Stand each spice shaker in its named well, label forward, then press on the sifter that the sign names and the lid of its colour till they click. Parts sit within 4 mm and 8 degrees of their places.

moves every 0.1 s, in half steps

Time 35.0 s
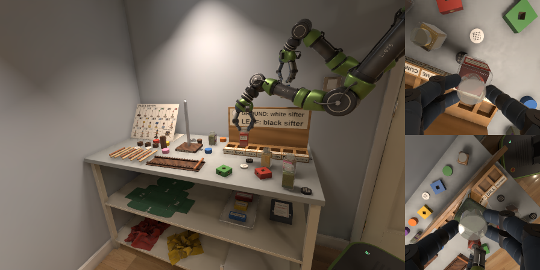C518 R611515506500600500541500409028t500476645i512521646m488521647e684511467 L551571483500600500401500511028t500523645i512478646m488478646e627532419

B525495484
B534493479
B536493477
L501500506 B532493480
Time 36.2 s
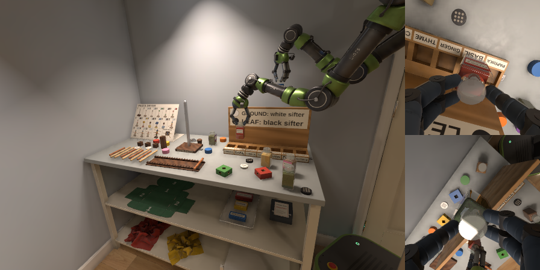C518 R613515530500600500535500406028t500476645i512521646m488521647e683511486 L552572512500600500402500518028t500523645i512478646m488478646e623532442

hold
hold
hold
hold
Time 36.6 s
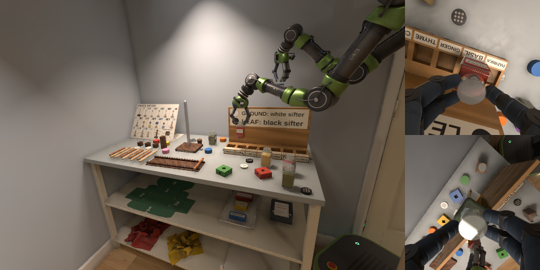C518 R614515529500600500535500406028t500476645i512521646m488521647e683511485 L552571511500600500402500518028t500523645i512478646m488478646e623532441

hold
hold
L491498515
L480500524
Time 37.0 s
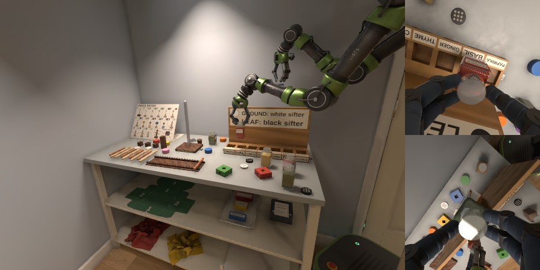C518 R613515530500600500535500406028t500476645i512521646m488521647e683511486 L551571512500600500402500518028t500523645i512478646m488478646e623532442

L465510540
L458524547498500501500
L454536553
R504498498 L455544553498500501500
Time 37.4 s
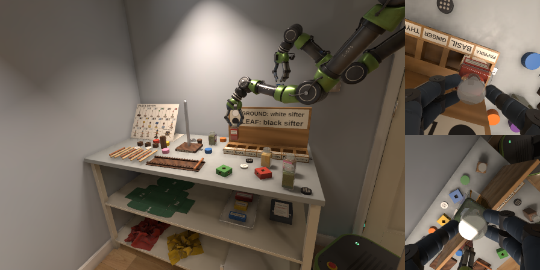C518 R613515529500600500535500406028t500476645i512521646m488521647e683511485 L545575519500600499402500518028t500523645i512478646m488478646e617526449

L468542541
L481536526500500500500
L494526511
L501520502
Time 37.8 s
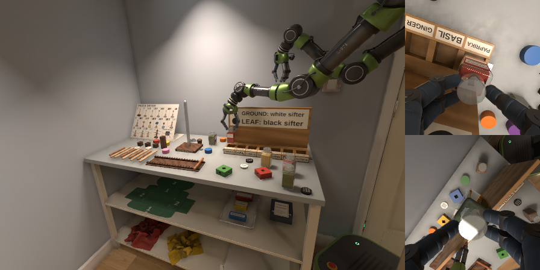C518 R613515530500600500535500406028t500476645i512521646m488521647e683511485 L540583525501600498402501518028t500523645i512478646m488478646e612520455

L502510499
hold
hold
hold
